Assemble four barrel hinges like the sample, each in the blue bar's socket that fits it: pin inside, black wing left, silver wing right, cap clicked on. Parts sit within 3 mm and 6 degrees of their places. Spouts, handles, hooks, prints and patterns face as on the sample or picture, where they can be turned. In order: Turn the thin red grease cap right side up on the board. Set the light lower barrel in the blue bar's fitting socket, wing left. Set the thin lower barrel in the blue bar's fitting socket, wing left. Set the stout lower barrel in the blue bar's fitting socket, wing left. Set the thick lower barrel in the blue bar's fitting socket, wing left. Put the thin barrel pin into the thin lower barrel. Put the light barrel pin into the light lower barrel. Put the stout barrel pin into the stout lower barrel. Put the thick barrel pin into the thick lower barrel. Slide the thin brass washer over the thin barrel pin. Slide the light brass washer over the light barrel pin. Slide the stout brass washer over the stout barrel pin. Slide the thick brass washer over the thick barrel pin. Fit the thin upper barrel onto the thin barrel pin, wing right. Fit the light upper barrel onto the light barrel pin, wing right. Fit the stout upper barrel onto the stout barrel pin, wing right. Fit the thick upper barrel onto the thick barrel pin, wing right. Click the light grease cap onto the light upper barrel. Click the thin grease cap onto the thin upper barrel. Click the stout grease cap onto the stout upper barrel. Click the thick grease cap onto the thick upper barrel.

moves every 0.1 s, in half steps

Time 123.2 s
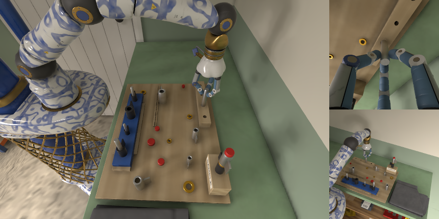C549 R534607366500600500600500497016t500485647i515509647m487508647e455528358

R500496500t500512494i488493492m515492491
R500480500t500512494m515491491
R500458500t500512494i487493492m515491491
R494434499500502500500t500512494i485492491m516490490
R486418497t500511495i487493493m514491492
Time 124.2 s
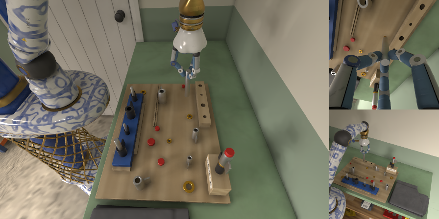C549 R512583363501600499599499488012t500488646i514508646m489507646e434508358

R386486484501512502500
R385494482501512502500
R384498484501512502500
R386500484501512502500
R386500484499512503500
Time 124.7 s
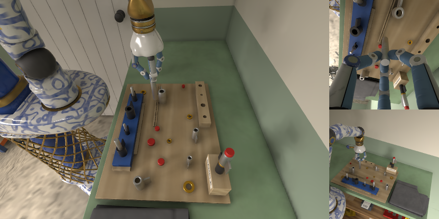C549 R483583358501600500597499478012t500487646i514508646m489507646e408495365

R385502482499512503500
R391506484501512502500
R417512488501508502500
R444514491499506503500
R472508494
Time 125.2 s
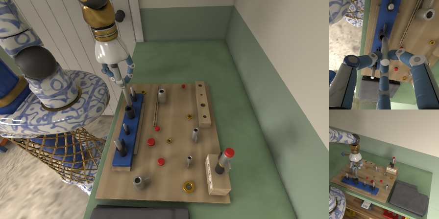C549 R461585355501600500595499470012t500487646i514508646m489507646e389492378

R489502498
hold
hold
R501512497499500503500
R502526496501500504500
